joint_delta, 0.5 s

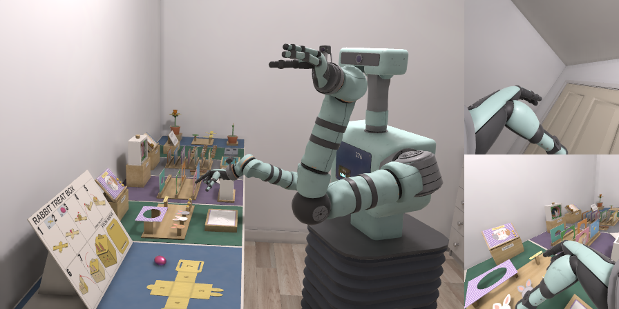R joints -9 37 15 124 24 -74 129, 436 -477 146, 80 15 -57, 19 -98 0, 61, tips 13 -10 103, 13 89 104, 5 37 63. L joints 78 14 22 122 10 -104 100, 490 316 676, 98 -17 9, -13 -94 -33, 81, tips 13 10 103, 18 -89 104, 3 -89 105. Torso joints 292. Base. Camera 838 1103 709, -30 -92 -26, -95 30 4

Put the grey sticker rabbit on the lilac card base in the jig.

R613470480453573248537471t500519488i500479488m500500500 B500500500
